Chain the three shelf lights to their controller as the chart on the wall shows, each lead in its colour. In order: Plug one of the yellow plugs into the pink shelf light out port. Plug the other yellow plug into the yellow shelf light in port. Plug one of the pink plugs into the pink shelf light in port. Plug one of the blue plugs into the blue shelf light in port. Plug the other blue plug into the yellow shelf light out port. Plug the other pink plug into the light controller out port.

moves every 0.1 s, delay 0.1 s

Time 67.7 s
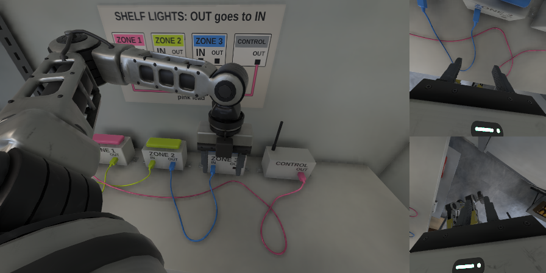C536 R603581228499600500557500418028e608534156 L510581318500600500599500488069e440520335 E544536

hold
hold
hold
hold
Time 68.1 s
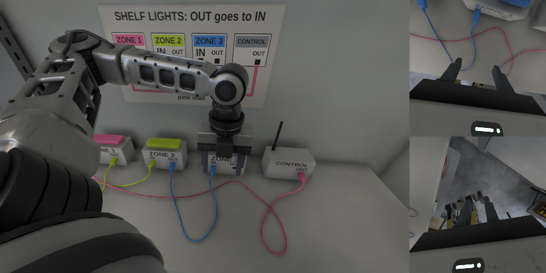C536 R603581228500600500557500418028e608534156 L510581318500600500599500488069e440520335 E544536

hold
hold
hold
hold
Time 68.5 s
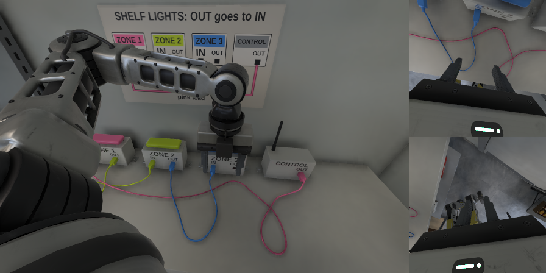C536 R603581228500600500557500418028e608534156 L510581318500600500599500488069e440520335 E544536

done
